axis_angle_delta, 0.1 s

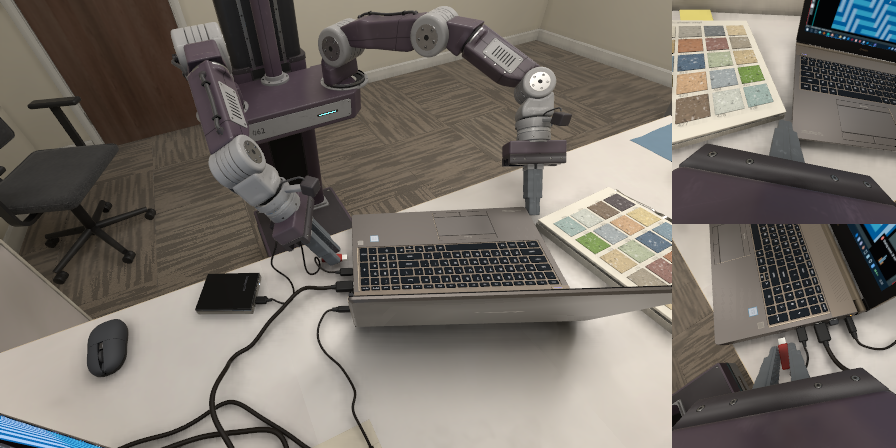R 611 -82 28, 20 45 -87, 92 -40 1, 16. L 683 353 23, 62 -32 -71, -47 -89 0, 0. Camera 1038 -205 555, -67 22 -71, 38 92 -8

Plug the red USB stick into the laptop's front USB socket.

right position: 0.2 0.3 0.0; rotation: -0.85 0.43 -0.31 2.4; gripper: 0.0
left position: 0.0 0.0 0.0
